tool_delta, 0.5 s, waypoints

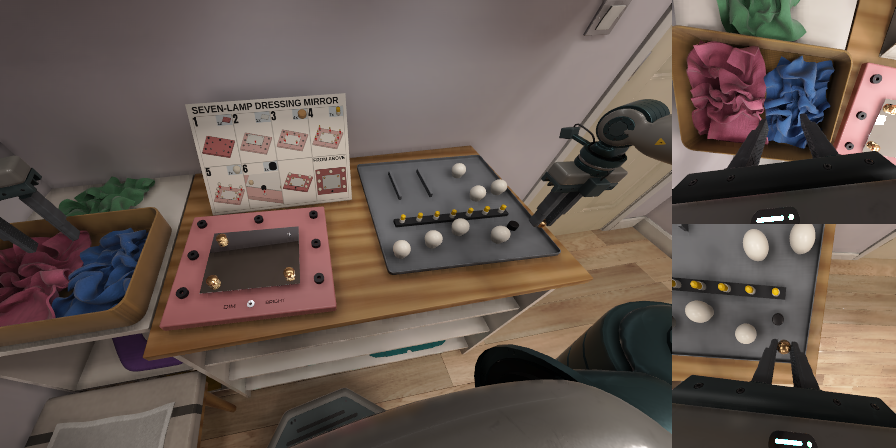R 522 488 434, 0 100 1, 100 0 6, 24. L -571 411 315, 0 100 0, 90 0 43, 60. Base. Head -19 49. Camera 567, 0 76 65, 100 0 0

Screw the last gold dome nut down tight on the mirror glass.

R509306487501499459476 L500500500 B500500500
